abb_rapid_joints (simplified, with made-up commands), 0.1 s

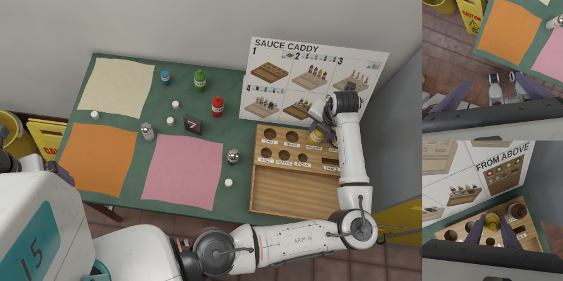R joints 102 107 -93 86 -100 90 -141, 275 -709 916, 9 -15 -98, -87 -49 0, 41. L joints 113 36 -87 115 -66 96 -98, 355 113 1032, 0 0 -100, 0 -100 0, 128. Torso joints 322. Base. Camera 13 -212 1838, 36 -15 -92, -36 -93 1
T_ROB_R: MoveAbsJ [102.3,106.8,-93.4,85.9,-100.4,90.0,-140.8], v10, fine, tool0;
T_ROB_R: g_MoveTo 41.3;
T_ROB_L: MoveAbsJ [112.6,35.5,-87.0,115.2,-66.4,96.4,-98.4], v10, fine, tool0;
T_ROB_L: g_MoveTo 128.0;
Set_torso [321.9];
Set_base [0.0,0.0,0.0];

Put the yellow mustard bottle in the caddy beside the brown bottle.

T_ROB_R: MoveAbsJ [101.9,107.0,-94.0,86.0,-100.2,89.0,-140.7], v40, fine, tool0;
T_ROB_R: g_MoveTo 38.5;
Set_base [-0.2,0.0,0.0];
